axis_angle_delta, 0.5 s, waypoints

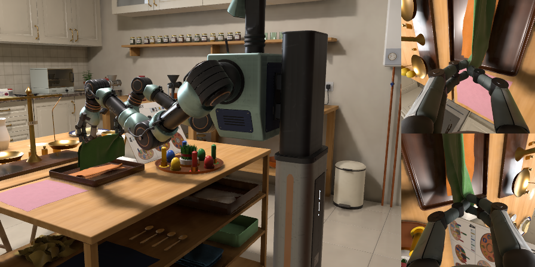R 732 -98 934, 48 11 -87, 88 0 48, 0, tips 0 -5 145, 12 5 146, -12 4 143. L 733 99 934, 48 -11 -87, -88 0 -48, 0, tips 0 7 146, 12 -7 147, -12 -5 146. Base. Camera -455 1128 1226, 52 -83 -18, -85 -53 0

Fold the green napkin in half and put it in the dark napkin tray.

right position: 0.2 -0.1 -0.2; rotation: -0.39 0.90 -0.21 0.2; thumb: 0.0 2.2 -1.4; index: 0.0 -1.8 -0.9; middle: 0.0 -0.9 -0.5
left position: 0.2 0.1 -0.2; rotation: 0.72 0.63 0.28 0.2; thumb: 0.0 -2.6 -1.5; index: 0.0 2.1 -1.1; middle: 0.0 1.8 -1.0
base: 0.0 0.0 0.0
